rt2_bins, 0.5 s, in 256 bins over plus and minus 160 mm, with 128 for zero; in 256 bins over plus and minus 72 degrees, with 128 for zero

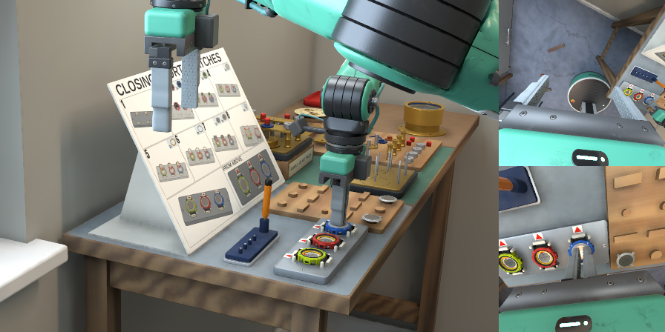R 452 -191 39, 0 0 -100, -22 -98 0, 6. L 628 217 309, 0 0 -100, 0 -100 0, 110. Base. Camera 373 1141 545, 17 -94 -30, -98 -19 4

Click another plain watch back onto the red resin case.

0 113 95 147 129 128 128 160 128 128 128 128 128 128 0 128 128 128
